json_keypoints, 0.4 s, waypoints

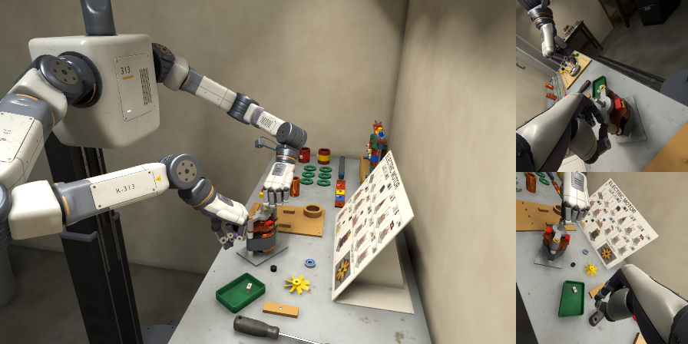R 441 -202 178, -2 -1 -100, 86 50 -2, 0, tips 13 38 123, 19 48 125, 7 44 68, -10 41 61, -21 40 55. L 492 62 132, 5 -1 -100, 25 97 1, 1, tips 18 -33 106, 19 -56 108, 6 -44 74, -10 -40 66, -21 -39 59. Base. Camera 668 -846 644, -22 89 -39, 97 24 -1
{"right": {"points": [443.1, -200.9, 298.1, 432.2, -207.3, 178.4, 449.5, -197.2, 177.9], "thumb": [12.7, 37.9, 123.5], "index": [19.0, 47.6, 124.5], "middle": [6.5, 43.7, 68.4], "ring": [-9.9, 41.0, 60.5], "little": [-21.1, 39.7, 54.7]}, "left": {"points": [486.0, 62.4, 252.0, 494.7, 72.0, 132.2, 489.3, 51.2, 132.1], "thumb": [17.5, -33.4, 106.2], "index": [18.6, -56.2, 108.1], "middle": [6.2, -43.6, 74.1], "ring": [-9.9, -40.4, 65.8], "little": [-21.4, -39.2, 59.3]}, "base": [0.0, 0.0, 0.000]}

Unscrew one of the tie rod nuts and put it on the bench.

{"right": {"points": [443.5, -200.3, 298.3, 432.6, -206.8, 178.5, 449.8, -196.7, 178.1], "thumb": [14.4, 41.8, 122.1], "index": [19.0, 50.1, 124.5], "middle": [6.5, 43.7, 68.3], "ring": [-10.1, 41.3, 61.0], "little": [-20.6, 39.7, 54.5]}, "left": {"points": [486.6, 63.6, 251.1, 494.4, 73.1, 131.3, 490.9, 53.4, 131.2], "thumb": [18.0, -40.4, 103.5], "index": [19.8, -50.9, 104.6], "middle": [6.2, -43.7, 69.1], "ring": [-9.9, -40.4, 60.7], "little": [-20.9, -39.2, 56.2]}}
